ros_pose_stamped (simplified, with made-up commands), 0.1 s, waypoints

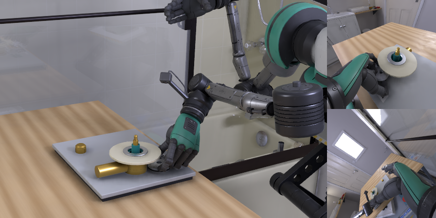R 344 -364 326, 50 86 -13, 85 -51 -11, 96, tips 15 -12 123, 21 106 124, 4 106 125, -13 107 122, -28 104 102. L 553 -18 24, 52 -15 -84, -28 -96 -1, 34, tips 15 -13 110, 15 -81 111, 6 -44 74, -10 -40 66, -21 -39 60. Camera 968 1064 588, -34 -87 -34, -94 35 4
right_pose: {position: {x: 0.3439, y: -0.3638, z: 0.3264}, orientation: {x: -0.672, y: -0.339, z: -0.551, w: 0.360}}
right_gripper: {position: 0.0960}
right_thumb: {thumb_x: 0.0149, thumb_y: -0.0120, thumb_z: 0.1231}
right_index: {index_x: 0.0211, index_y: 0.1056, index_z: 0.1242}
right_middle: {middle_x: 0.0039, middle_y: 0.1063, middle_z: 0.1253}
right_ring: {ring_x: -0.0126, ring_y: 0.1067, ring_z: 0.1216}
right_little: {little_x: -0.0281, little_y: 0.1044, little_z: 0.1022}
left_pose: {position: {x: 0.5528, y: -0.0181, z: 0.0244}, orientation: {x: 0.950, y: -0.137, z: 0.280, w: 0.037}}
left_gripper: {position: 0.0340}
left_thumb: {thumb_x: 0.0155, thumb_y: -0.0131, thumb_z: 0.1101}
left_index: {index_x: 0.0153, index_y: -0.0805, index_z: 0.1115}
left_middle: {middle_x: 0.0062, middle_y: -0.0437, middle_z: 0.0743}
left_ring: {ring_x: -0.0096, ring_y: -0.0403, ring_z: 0.0661}
left_little: {little_x: -0.0213, little_y: -0.0394, little_z: 0.0597}

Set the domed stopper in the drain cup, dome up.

right_pose: {position: {x: 0.3433, y: -0.3644, z: 0.3260}, orientation: {x: -0.672, y: -0.339, z: -0.551, w: 0.360}}
left_pose: {position: {x: 0.5530, y: -0.0182, z: 0.0201}, orientation: {x: 0.949, y: -0.137, z: 0.280, w: 0.038}}
left_thumb: {thumb_x: 0.0152, thumb_y: -0.0132, thumb_z: 0.1103}
left_index: {index_x: 0.0156, index_y: -0.0813, index_z: 0.1108}
left_middle: {middle_x: 0.0062, middle_y: -0.0437, middle_z: 0.0744}
left_ring: {ring_x: -0.0096, ring_y: -0.0403, ring_z: 0.0662}
left_little: {little_x: -0.0212, little_y: -0.0394, little_z: 0.0598}
